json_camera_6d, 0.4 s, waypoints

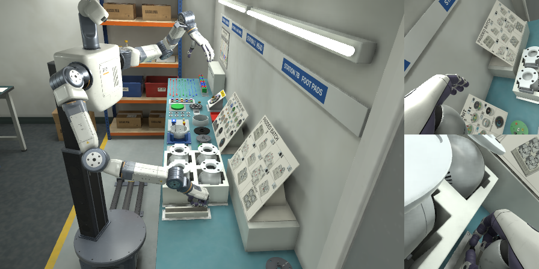R -10 329 1300, 2 88 48, 96 -14 22, 0, tips 17 34 106, 19 56 108, 6 43 71, -10 41 63, -21 39 57. L -18 -416 1550, -4 88 46, -81 -30 51, 96, tips 15 21 118, 21 -114 119, 4 -115 121, -13 -115 117, -28 -113 96. Base. Camera 929, 4 -88 -47
{"right": {"position": [-0.010, 0.329, 1.300], "rotation": [-0.263, -0.457, 0.850, 0.965, -0.144, 0.221], "gripper": 0.000, "thumb": [0.017, 0.034, 0.106], "index": [0.019, 0.056, 0.108], "middle": [0.006, 0.043, 0.071], "ring": [-0.010, 0.041, 0.063], "little": [-0.021, 0.039, 0.057]}, "left": {"position": [-0.018, -0.416, 1.550], "rotation": [-0.590, 0.353, -0.726, -0.806, -0.304, 0.508], "gripper": 0.096, "thumb": [0.015, 0.021, 0.118], "index": [0.021, -0.114, 0.119], "middle": [0.004, -0.115, 0.121], "ring": [-0.013, -0.115, 0.117], "little": [-0.028, -0.113, 0.096]}, "base": [0.000, 0.000, 0.000]}

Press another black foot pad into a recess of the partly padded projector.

{"right": {"position": [-0.022, 0.188, 1.246], "rotation": [-0.261, -0.461, 0.848, 0.965, -0.142, 0.220], "gripper": 0.000, "thumb": [0.018, 0.036, 0.106], "index": [0.019, 0.054, 0.107], "middle": [0.006, 0.043, 0.071], "ring": [-0.010, 0.041, 0.063], "little": [-0.021, 0.039, 0.057]}, "left": {"position": [-0.018, -0.416, 1.550], "rotation": [-0.590, 0.353, -0.726, -0.806, -0.304, 0.508], "gripper": 0.096, "thumb": [0.015, 0.021, 0.118], "index": [0.021, -0.115, 0.118], "middle": [0.004, -0.116, 0.120], "ring": [-0.013, -0.115, 0.117], "little": [-0.028, -0.113, 0.096]}, "base": [0.000, 0.000, 0.000]}
